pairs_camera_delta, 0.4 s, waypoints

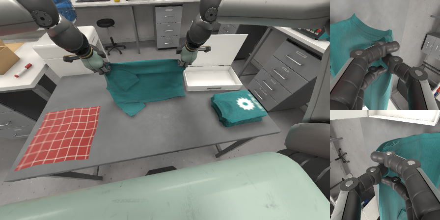R 96 -265 598, -9 1 100, 15 99 1, 0, tips 0 -4 142, 23 -11 140, 0 11 148, -23 -3 143. L -303 -213 545, -10 0 100, -14 -99 -1, 0, tips 0 3 144, 23 12 140, 0 -14 149, -23 0 144. Base. Head -10 55. Camera 1318, 0 -57 -82

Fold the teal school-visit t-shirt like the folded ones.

R: position x=-5 y=-26 z=+13 rotation rx=+0.2 ry=+0.0 rz=+0.1 thumb thumb_x=+0 thumb_y=+17 thumb_z=-11 index index_x=+0 index_y=-1 index_z=-1 middle middle_x=+0 middle_y=-19 middle_z=-8 ring ring_x=+0 ring_y=-5 ring_z=-3 | L: position x=-5 y=-27 z=+13 rotation rx=+0.2 ry=+0.0 rz=-0.1 thumb thumb_x=+0 thumb_y=-22 thumb_z=-14 index index_x=+0 index_y=+0 index_z=+0 middle middle_x=+0 middle_y=+21 middle_z=-8 ring ring_x=+0 ring_y=+9 ring_z=-4 | base forward=+0 left=+0 turn_left=+0.0
